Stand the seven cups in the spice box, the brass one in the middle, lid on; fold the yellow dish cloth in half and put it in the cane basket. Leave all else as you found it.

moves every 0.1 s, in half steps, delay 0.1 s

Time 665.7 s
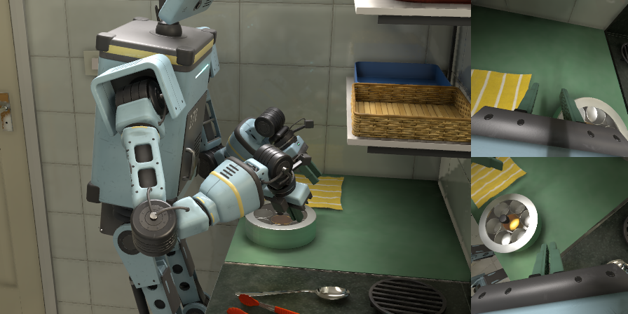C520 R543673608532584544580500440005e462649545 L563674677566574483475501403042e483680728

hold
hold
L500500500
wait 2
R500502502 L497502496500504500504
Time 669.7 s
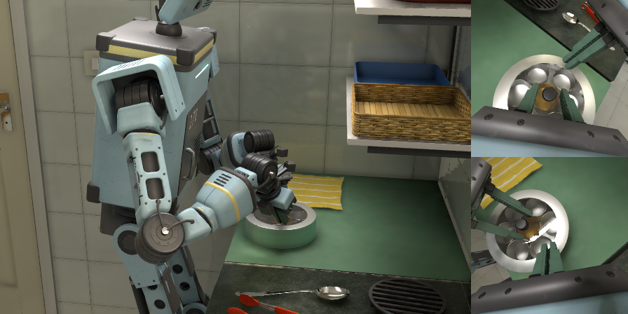C520 R536686630532584544580500440005e463661556 L535687647529573438409502460035e482681740

L500500500500500500472
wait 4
R500502500 L502500500
R500508500 L504500502
R500510500 L503502504
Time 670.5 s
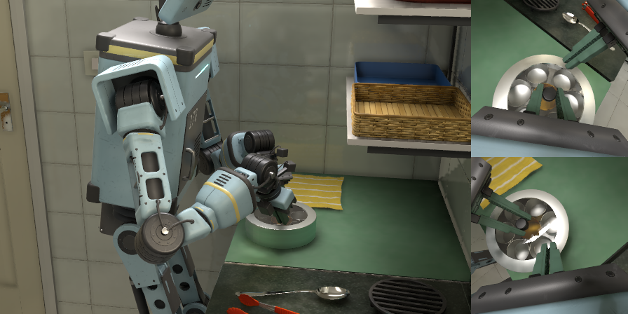C520 R536687630532584544580500440005e463661556 L535687647529573438409502460025e482681740

R500510500 L502508502502500502500
R500510500 L500514502504500502500
R500510500 L500520502
R500512500 L500526502506500503500
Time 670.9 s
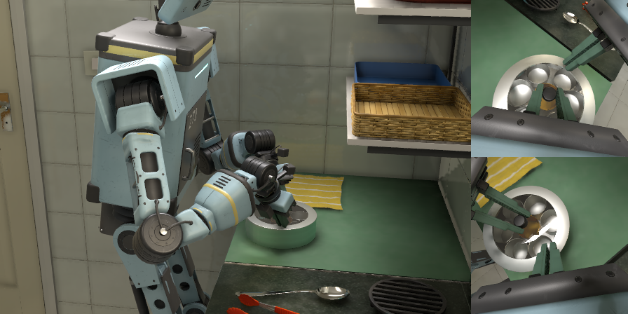C520 R535688630532584544580500440005e462661557 L536687648529573438408502460025e482681740

R500516500 L500532502
R500522500 L500538502507500505500
R500524500 L500542502
R500526500 L500544502509500505500
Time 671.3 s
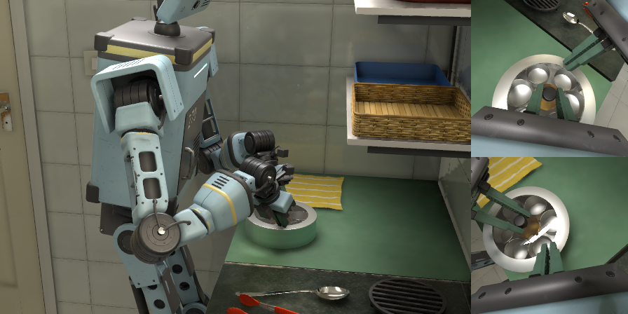C520 R535688630534583544580499440005e461661556 L536687648529572437409502460025e482680740

hold
hold
L500544502
hold
hold
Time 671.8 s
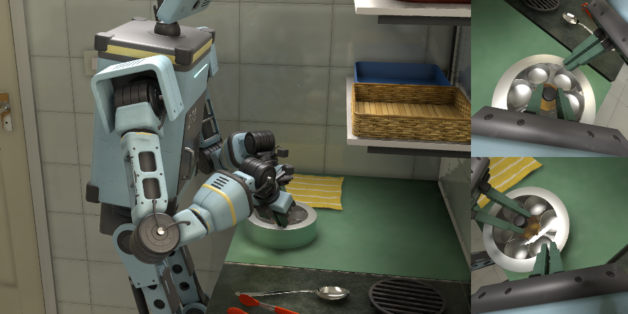C520 R535688630534583544580499440005e461661556 L536687648529572437409502460025e482680741

R500516500 L500538502
R500506500 L500532502510500503500
R500488498 L500524502508500503500
R503468494 L500516502506500501500
R511458479 L500510500504500500500
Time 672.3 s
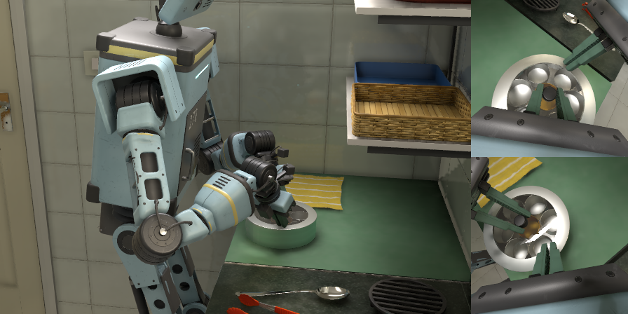C520 R535688630532584544580501440005e462661556 L535687648529572437409501460025e482681740

R515466463 L500504500502500500500
R519470444 L500500500
R522470432 L500498500
R520472432e491468473 L500496500
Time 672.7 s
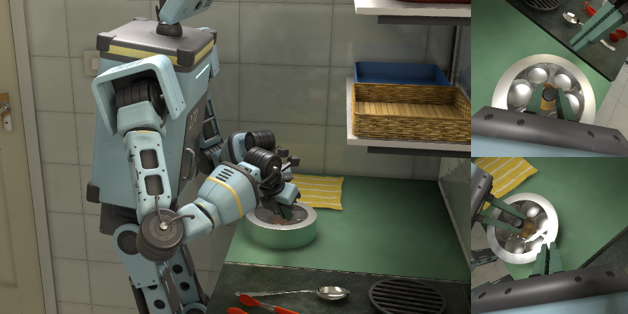C520 R538679622532584544580500440005e464656551 L536687648529573438409501460025e482681740

R517476442 L500494500
R513484459
R509492475
R503498488
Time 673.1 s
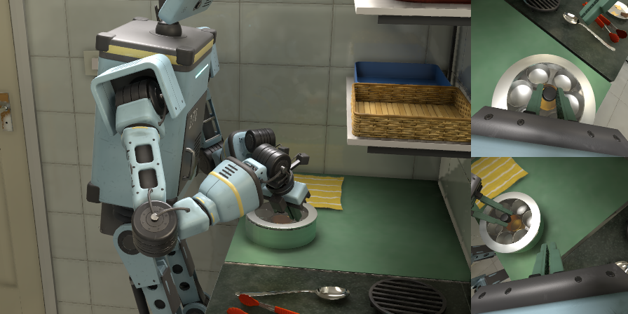C520 R542674609532584544580500440005e462649546 L536686648529573438409502460025e483680740

hold
hold
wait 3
R500504500
R500506500
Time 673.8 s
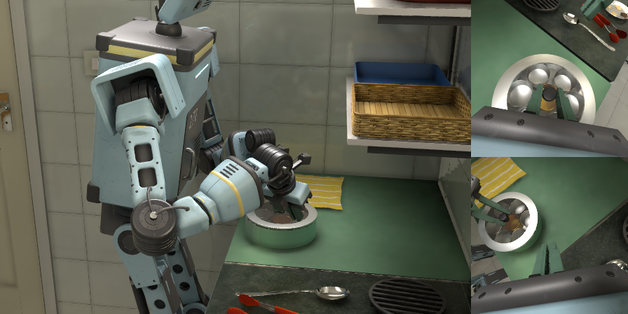C520 R543673608532584544580500440005e462649545 L536686648529573438409502460025e483680740

hold
hold
hold
L498490500
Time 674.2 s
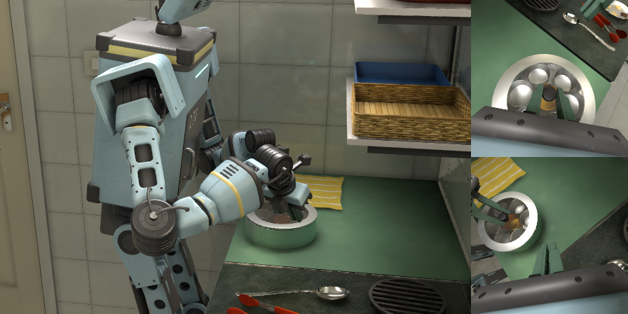C520 R543674608532584544580500440005e462649545 L536686648529573438409502460025e483680740

L498480502
L498474500e503500488
L498476500
L498484500
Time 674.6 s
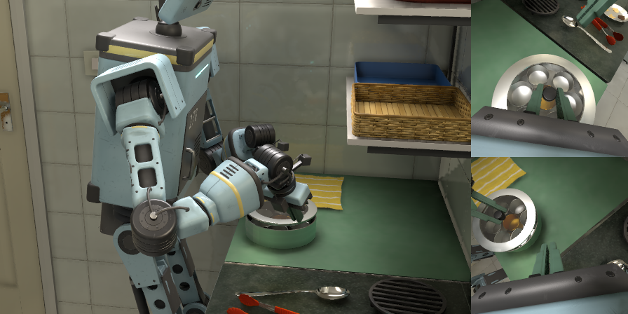C520 R543674608532584544580500440005e462649545 L535682648529573438409502460025e484680739

hold
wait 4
L500502500
hold
hold
